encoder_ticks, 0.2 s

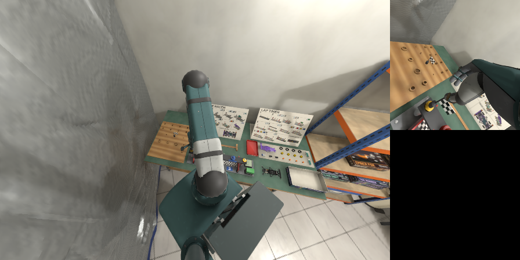R joints 30 53 140 -58 0, 404 -182 222, 11 -6 -99, 86 -50 13, 30, tips 15 24 125, 24 68 125, 7 69 125. Torso joints 909. Base. Camera -3 125 1052, 45 -38 -81, -65 -76 0
2391,2651,3644,1391,2049,30,15,24,125,24,68,125,7,69,125,909,0,0,2048

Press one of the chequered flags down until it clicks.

2392,2642,3649,1392,2048,30,15,24,125,24,68,125,7,69,125,910,0,0,2048
